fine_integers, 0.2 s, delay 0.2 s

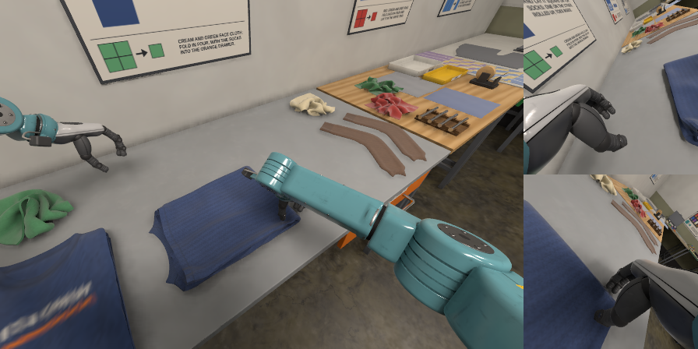R 555 38 838, -9 6 -99, 84 -54 -10, 46, tips 15 16 124, 21 77 126, 4 77 125. L 506 517 967, 8 -21 -97, -99 7 -10, 46, tips 15 -17 125, 21 -77 126, 4 -77 126. Base. Head 14 43. Camera 158 21 1341, 71 18 -68, 25 -97 0
55502,3796,83801,-26758,-14637,750,4608,1508,1626,12437,2091,7746,12554,407,7722,12501,50595,51670,96694,20636,-22371,3211,4552,1483,-1675,12459,2114,-7720,12554,415,-7734,12558,0,0,0,2494,7516

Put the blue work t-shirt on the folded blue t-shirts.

55476,3771,83513,-26786,-14644,765,4558,1585,1692,12461,2039,7828,12556,411,7672,12499,55924,45335,91792,19567,-21932,3428,4577,1495,-1650,12460,2111,-7725,12551,418,-7739,12554,-15,12,-1,2502,7514
